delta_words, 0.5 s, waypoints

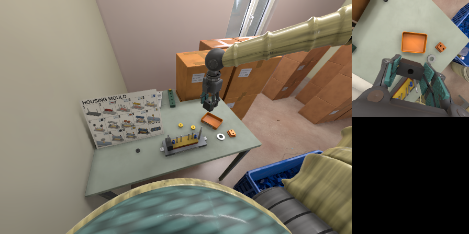R 185 414 512, 9 100 3, 60 -3 -80, 55. Base. Head -13 46. Camera 624, 0 72 69, 100 0 0

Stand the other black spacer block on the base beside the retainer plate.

R left 27 down 6 near 106 tipaway 2 cw 20 tipright 1 close 9 B500500500
